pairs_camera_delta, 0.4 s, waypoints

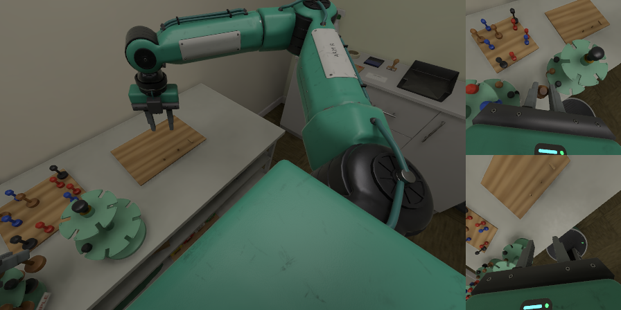R -206 -86 553, -11 63 77, 97 -9 21, 39. L -459 215 396, -8 7 99, 99 -11 9, 22. Base. Camera 681, 0 -63 -78

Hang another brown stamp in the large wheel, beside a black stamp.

R: position x=+0 y=+0 z=+0 rotation rx=+0.0 ry=+0.0 rz=+0.0 | L: position x=+126 y=+73 z=+82 rotation rx=-0.3 ry=+4.4 rz=+5.4 grip=-4 | base forward=+0 left=+0 turn_left=+0.0
